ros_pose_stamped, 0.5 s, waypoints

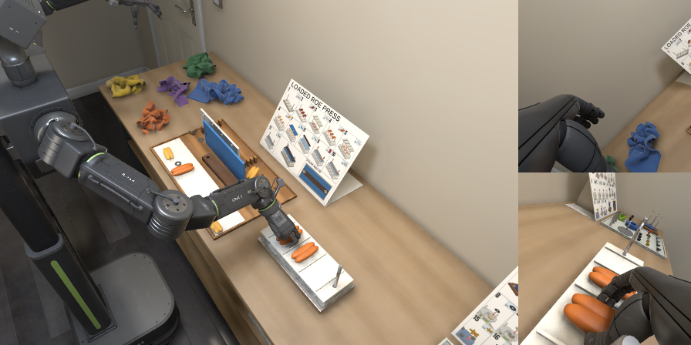R 552 -518 84, 29 1 -96, 3 -100 0, 36, tips 12 14 105, 20 63 105, 5 63 105, -9 35 48, -18 35 44. L 512 345 452, 20 -2 -98, -98 9 -20, 81, tips 13 10 103, 18 -89 104, 3 -90 105, -11 -90 102, -24 -88 86. Base. Camera 72 -1055 1082, 39 58 -71, 83 -55 0
right_pose: {position: {x: 0.5520, y: -0.5176, z: 0.0844}, orientation: {x: -0.989, y: -0.017, z: -0.148, w: 0.004}}
right_gripper: {position: 0.0365}
right_thumb: {thumb_x: 0.0122, thumb_y: 0.0144, thumb_z: 0.1045}
right_index: {index_x: 0.0202, index_y: 0.0635, index_z: 0.1054}
right_middle: {middle_x: 0.0052, middle_y: 0.0635, middle_z: 0.1053}
right_ring: {ring_x: -0.0088, ring_y: 0.0352, ring_z: 0.0479}
right_little: {little_x: -0.0183, little_y: 0.0351, little_z: 0.0436}
left_pose: {position: {x: 0.5115, y: 0.3453, z: 0.4522}, orientation: {x: -0.669, y: 0.737, z: -0.074, w: 0.065}}
left_gripper: {position: 0.0806}
left_thumb: {thumb_x: 0.0126, thumb_y: 0.0103, thumb_z: 0.1033}
left_index: {index_x: 0.0177, index_y: -0.0890, index_z: 0.1042}
left_middle: {middle_x: 0.0033, middle_y: -0.0895, middle_z: 0.1052}
left_ring: {ring_x: -0.0105, ring_y: -0.0901, ring_z: 0.1021}
left_little: {little_x: -0.0237, little_y: -0.0879, little_z: 0.0857}
base: {forward: 0.0000, left: 0.0000, turn_left: 0.000}

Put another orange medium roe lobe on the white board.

right_pose: {position: {x: 0.5539, y: -0.5179, z: 0.0793}, orientation: {x: -0.989, y: -0.015, z: -0.148, w: 0.003}}
right_gripper: {position: 0.0366}
right_thumb: {thumb_x: 0.0123, thumb_y: 0.0134, thumb_z: 0.1045}
right_index: {index_x: 0.0202, index_y: 0.0636, index_z: 0.1054}
right_ring: {ring_x: -0.0090, ring_y: 0.0353, ring_z: 0.0477}
right_little: {little_x: -0.0180, little_y: 0.0351, little_z: 0.0435}
left_pose: {position: {x: 0.5116, y: 0.3454, z: 0.4522}, orientation: {x: -0.669, y: 0.737, z: -0.075, w: 0.065}}
base: {forward: -0.0002, left: 0.0000, turn_left: 0.000}
